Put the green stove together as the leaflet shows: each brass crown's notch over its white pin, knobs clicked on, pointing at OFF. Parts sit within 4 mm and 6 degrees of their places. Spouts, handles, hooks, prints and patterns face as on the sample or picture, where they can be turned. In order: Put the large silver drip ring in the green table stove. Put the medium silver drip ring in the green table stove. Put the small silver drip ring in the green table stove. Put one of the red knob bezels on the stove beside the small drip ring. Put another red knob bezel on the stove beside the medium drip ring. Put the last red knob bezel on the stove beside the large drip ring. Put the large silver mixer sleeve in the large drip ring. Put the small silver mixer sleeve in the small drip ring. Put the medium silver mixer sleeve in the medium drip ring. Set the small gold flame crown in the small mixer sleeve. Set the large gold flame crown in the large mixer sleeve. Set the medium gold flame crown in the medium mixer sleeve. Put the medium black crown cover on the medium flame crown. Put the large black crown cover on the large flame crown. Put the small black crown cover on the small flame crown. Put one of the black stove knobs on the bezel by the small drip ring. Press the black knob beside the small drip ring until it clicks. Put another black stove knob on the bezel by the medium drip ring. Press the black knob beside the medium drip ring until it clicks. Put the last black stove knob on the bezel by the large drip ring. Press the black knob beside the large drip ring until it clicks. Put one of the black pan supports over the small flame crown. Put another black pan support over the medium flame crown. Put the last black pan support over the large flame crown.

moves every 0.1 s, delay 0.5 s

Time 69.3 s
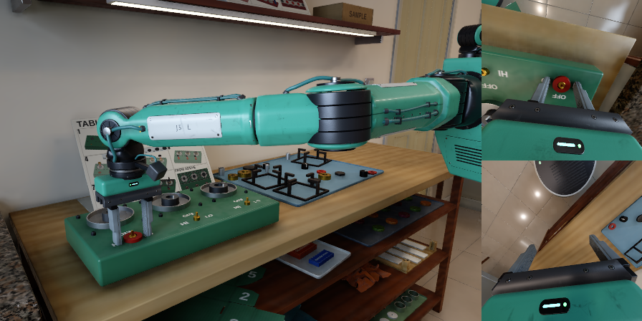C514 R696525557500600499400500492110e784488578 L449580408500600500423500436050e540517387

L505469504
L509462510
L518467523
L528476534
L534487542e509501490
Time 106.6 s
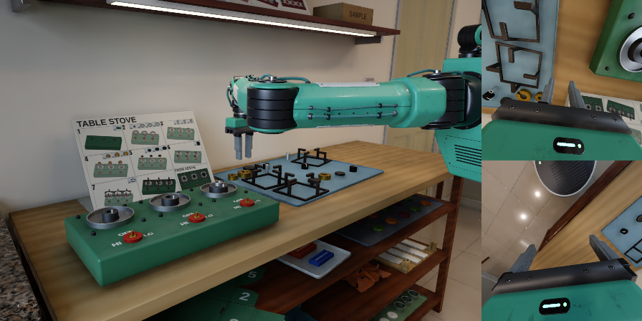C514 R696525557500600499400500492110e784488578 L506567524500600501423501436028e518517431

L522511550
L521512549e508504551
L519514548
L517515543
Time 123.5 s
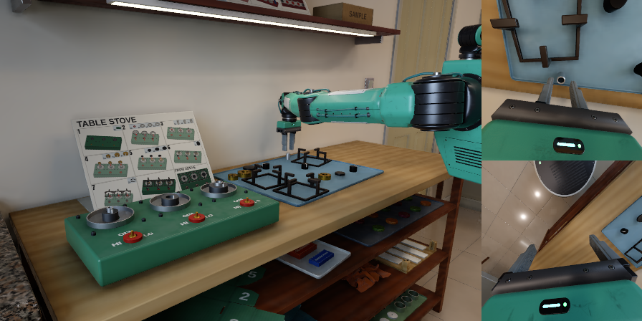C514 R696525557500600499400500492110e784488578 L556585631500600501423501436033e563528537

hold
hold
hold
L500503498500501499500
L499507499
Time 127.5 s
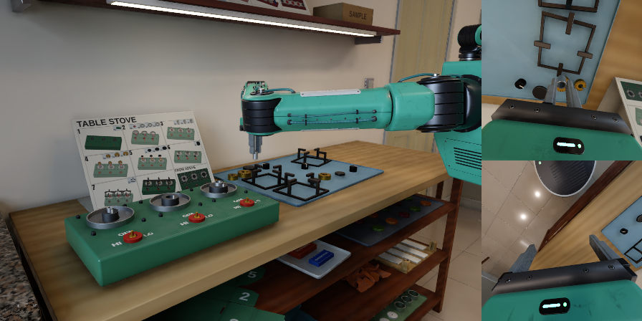C514 R696525557500600499400500492110e784489578 L515571556501600501422501437018e516524463

L473491449
L473492449
L474493449
L474492449
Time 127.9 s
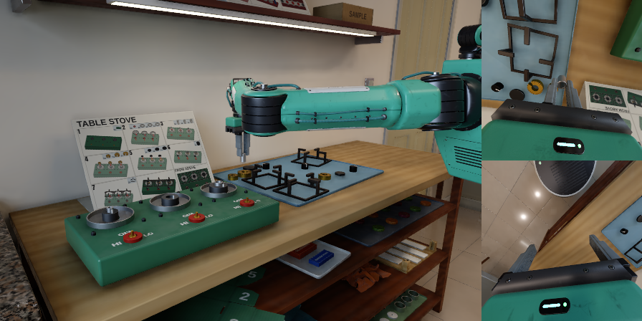C514 R696525557500600499400500492110e784488578 L503568536502600501422502437018e516521442

L474492449
L474492449
L474492449e511497475
L474493449499499500500e511499478
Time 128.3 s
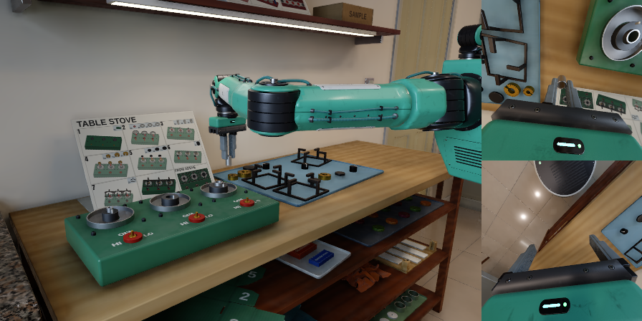C514 R696525557500600499400500492110e784488578 L491565515502600501422502437018e519518425

L474494449e510499481
L474496449
L474498449
L476504452
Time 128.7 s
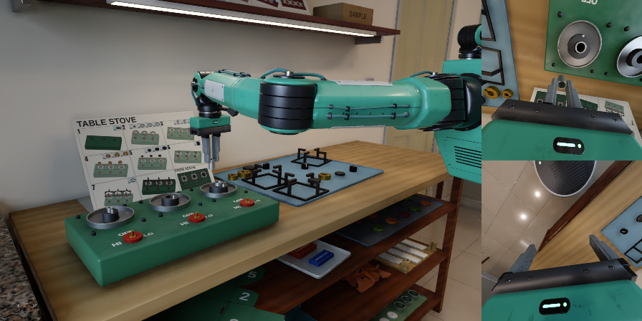C514 R696525557500600499400500492110e784488578 L480563493502600501422502437018e525514411

L478511457
L486515471
L493515484
L498509495
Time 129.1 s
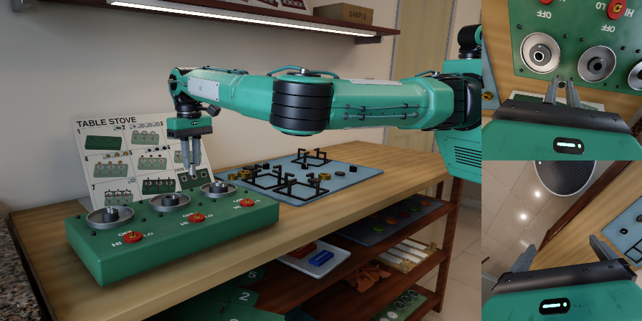C514 R696525557500600499400500492110e784488578 L468561472502600500423502436018e529513402

hold
hold
hold
hold
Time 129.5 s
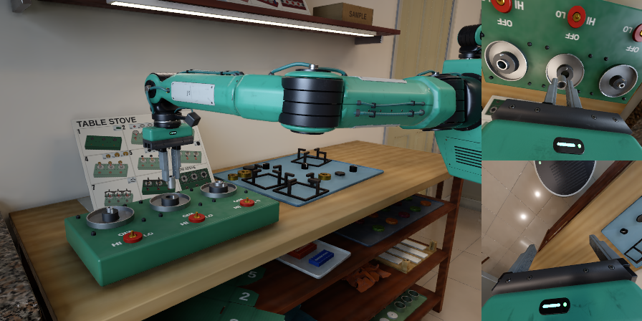C514 R696525556500600499400500492110e784489578 L459565455502600500423502436018e532512398

hold
L502498501
L503497501
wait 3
L501502499501500501500
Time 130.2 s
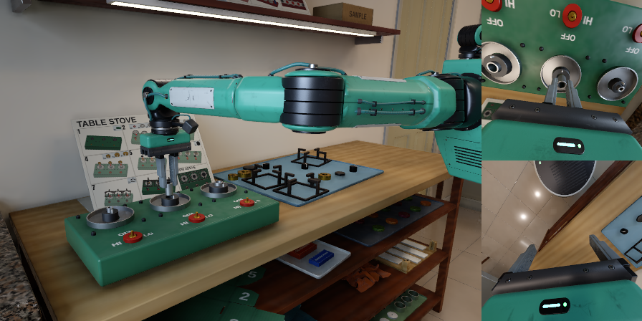C514 R696525557500600499400500492110e784489578 L458568454501600500423501436018e532512398

L500504500
L501503500
L501502500500500501500
L501503499
L501504499
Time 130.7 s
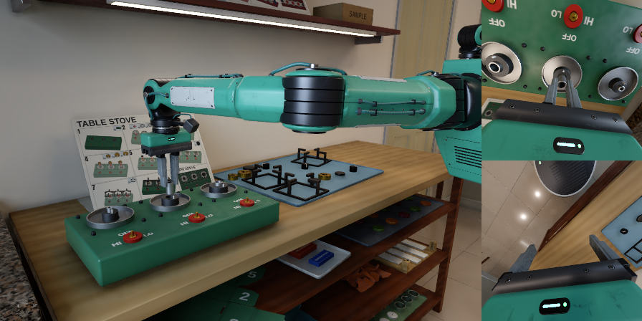C514 R696525557500600499400500492110e784489578 L459568455501600500423501436018e532512398

hold
hold
hold
L502502500
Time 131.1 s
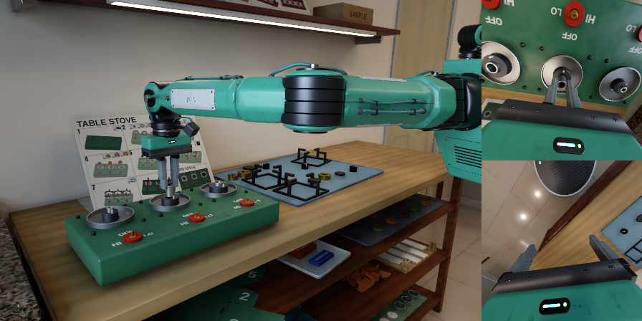C514 R696525557500600499400500492110e784489578 L458569455500600501423501436018e533512397

L502505499
L501506499
L501506499
L501505500
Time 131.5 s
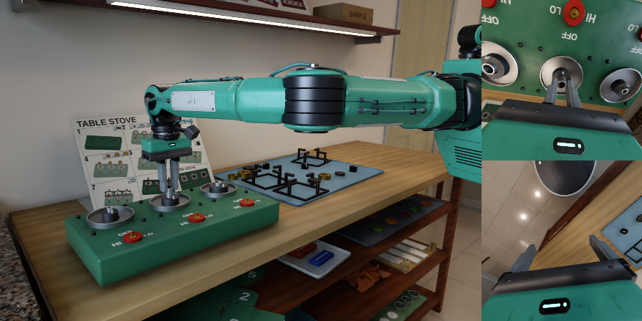C514 R696525557500600499400500492110e784489578 L458571455500600501423500436018e533512397

L501503500500500500515
L501501500
L501499499
hold
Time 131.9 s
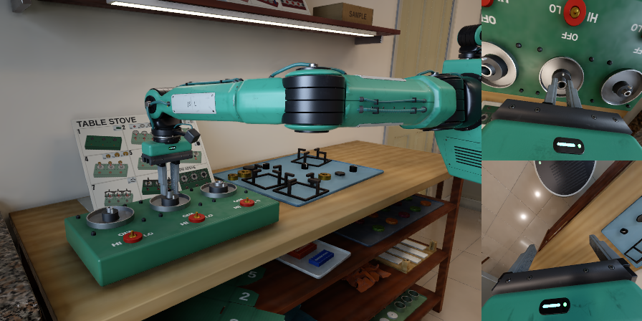C514 R696525557500600499400500492110e784489578 L458573455500600501423501436018e533512397

hold
hold
L501491500
L502482502
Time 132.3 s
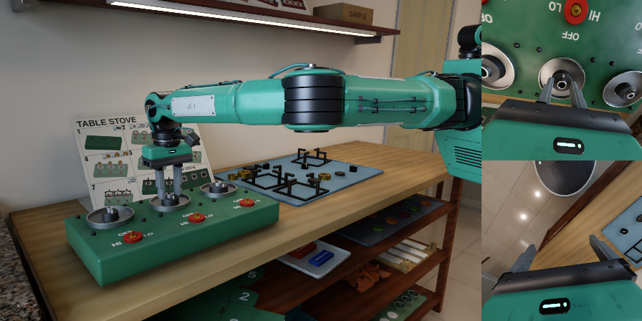C514 R696525557500600499400500492110e784489578 L458575455500600501423501436033e533512397

L505474510
L509471520500499500500
L514478535500495500500e491506513
L517489546500490500500
L519499552500487500500
L520504552500486500519
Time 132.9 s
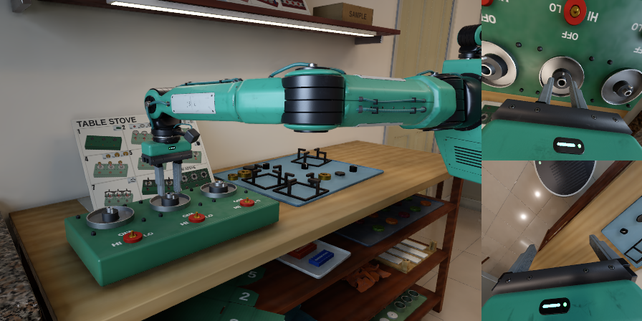C514 R696525557500600499400500492110e784489578 L458572455500600501423501436033e533512397

L520508550500486500500
L520510551500486500500
L520511551500485501500
L520511551500485501500
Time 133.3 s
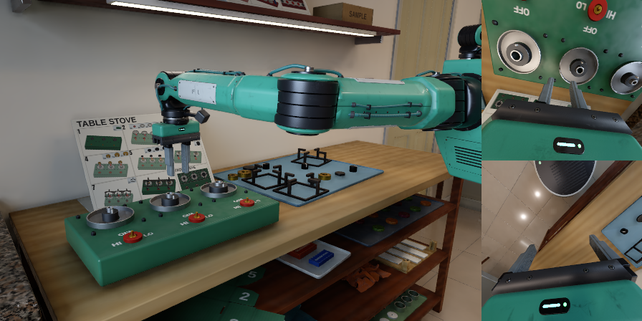C514 R696525557500600499400500492110e784489578 L463563468500600501427501431033e530513402

L520511550500486500500
L519511550501486500500
L519512551501486500500
L519512551500486500500
